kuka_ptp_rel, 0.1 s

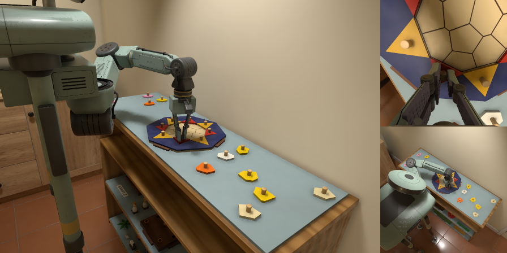R joints -68 108 70 137 -117 -89 -147, 521 -34 47, 0 0 -100, 96 -27 0, 11. Torso joints 599. Base. Camera 71 -745 457, 52 75 -41, 84 -55 5

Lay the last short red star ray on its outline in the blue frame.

PTP_REL {A1 0.03, A2 -0.03, A3 0.10, A4 0.05, A5 0.09, A6 0.06, A7 -0.05}
GRIP(0.0)
